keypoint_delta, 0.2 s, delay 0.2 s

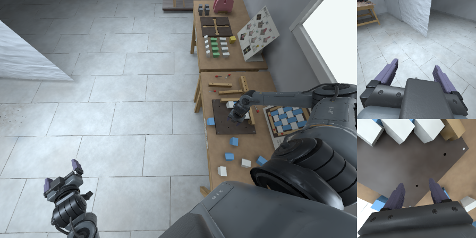R 411 841 306, 16 99 -5, 78 -16 -60, 63. L -508 570 -25, -71 44 55, 66 17 73, 94. Base. Head -36 69. Camera 926, 0 93 36, 100 0 0

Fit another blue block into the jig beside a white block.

R490498380507496525448511476 L500500500 B500500500
